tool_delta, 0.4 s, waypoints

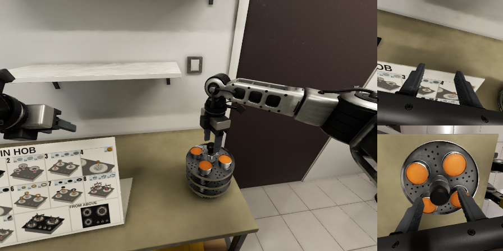R 84 321 398, 0 100 0, 36 0 -93, 60. L -365 215 330, -10 71 70, 99 1 14, 53. Base. Camera 543, 0 53 85, 100 0 0

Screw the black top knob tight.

R497550476500500489500 L500500500 B500500500
